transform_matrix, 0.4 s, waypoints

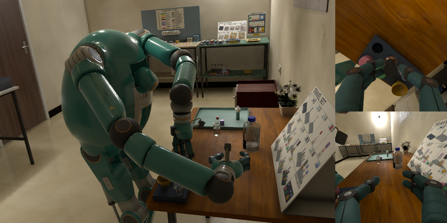R 524 -243 113, 1 99 -15, 100 -1 0, 48, tips 0 -33 145, 12 32 147, -12 32 146. L 363 -237 85, -2 1 -100, 65 -76 -2, 29, tips 0 24 145, 12 -22 146, -12 -22 147. Base. Camera 627 -1092 587, -32 88 -34, 95 31 -8
right matrix: 0.007 1.000 0.011 0.524 0.154 -0.011 0.988 -0.243 0.988 -0.005 -0.154 0.113; gripper: 0.048; thumb: 0.000 -0.033 0.145; index: 0.012 0.032 0.147; middle: -0.012 0.032 0.146
left matrix: 0.761 0.649 -0.021 0.363 0.649 -0.761 0.006 -0.237 -0.011 -0.018 -1.000 0.085; gripper: 0.029; thumb: 0.000 0.024 0.145; index: 0.012 -0.022 0.146; middle: -0.012 -0.022 0.147
base: 0.000 0.000 0.000

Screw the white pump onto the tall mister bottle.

right matrix: 0.006 1.000 0.010 0.524 0.154 -0.011 0.988 -0.243 0.988 -0.005 -0.154 0.113; gripper: 0.049; index: 0.012 0.033 0.147; middle: -0.012 0.033 0.146
left matrix: 0.714 0.700 -0.013 0.364 0.700 -0.714 0.007 -0.229 -0.004 -0.014 -1.000 0.104; gripper: 0.037; thumb: 0.000 0.027 0.145; index: 0.012 -0.027 0.146; middle: -0.012 -0.027 0.146
